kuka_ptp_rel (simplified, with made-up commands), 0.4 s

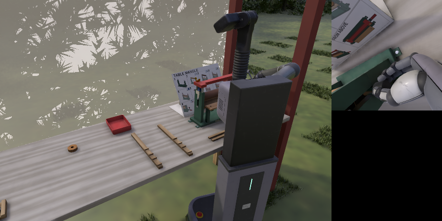R joints 123 69 29 79 -19 -78 45, 435 -272 121, -30 95 -6, 29 3 -96, 12, tips 13 25 104, 17 47 104, 3 53 105, -10 47 102. Torso joints 709. Base. Camera -840 584 771, 85 -22 -47, -26 -96 -3

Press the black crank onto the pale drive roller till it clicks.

PTP_REL {A1 -0.94, A2 -0.54, A3 0.23, A4 -1.76, A5 0.68, A6 -0.98, A7 -0.94}
GRIP(0.0)
SET_thumb({thumb_x 2.8, thumb_y -9.4, thumb_z 3.7})
SET_index({index_x 1.2, index_y 1.9, index_z 1.1})
SET_middle({middle_x -1.1, middle_y 7.0, middle_z 2.9})
SET_ring({ring_x -0.9, ring_y 4.0, ring_z 1.0})
